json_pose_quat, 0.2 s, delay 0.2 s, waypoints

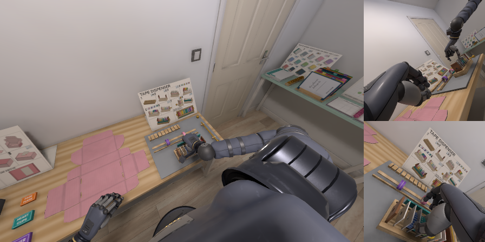R 402 -273 123, 23 -4 -97, 96 -14 24, 35, tips 15 12 124, 15 81 125, 6 44 78, -10 40 66, -22 40 59. L 340 131 132, 38 -69 -62, -30 54 -79, 5, tips 15 -37 125, 21 -57 125, 4 -57 126, -13 -58 122, -28 -59 109. Base. Head -34 49. Camera 114 -44 759, 55 -37 -75, -57 -83 0
{"right": {"position": [0.402, -0.273, 0.123], "rotation": [0.093, 0.751, 0.649, 0.074], "gripper": 0.035, "thumb": [0.015, 0.012, 0.124], "index": [0.015, 0.081, 0.125], "middle": [0.006, 0.044, 0.078], "ring": [-0.010, 0.040, 0.066], "little": [-0.022, 0.040, 0.059]}, "left": {"position": [0.340, 0.131, 0.132], "rotation": [0.111, -0.224, 0.871, -0.423], "gripper": 0.005, "thumb": [0.015, -0.037, 0.125], "index": [0.021, -0.057, 0.125], "middle": [0.004, -0.057, 0.126], "ring": [-0.013, -0.058, 0.122], "little": [-0.028, -0.059, 0.109]}, "base": [0.000, 0.000, 0.000], "head": [-0.601, 0.848]}

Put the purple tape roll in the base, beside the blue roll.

{"right": {"position": [0.466, -0.238, 0.134], "rotation": [0.092, 0.751, 0.650, 0.073], "gripper": 0.036, "thumb": [0.014, 0.013, 0.124], "middle": [0.006, 0.043, 0.076], "ring": [-0.010, 0.041, 0.065]}, "left": {"position": [0.340, 0.131, 0.133], "rotation": [0.110, -0.224, 0.872, -0.422], "middle": [0.004, -0.056, 0.125], "ring": [-0.012, -0.058, 0.122]}, "head": [-0.599, 0.848]}
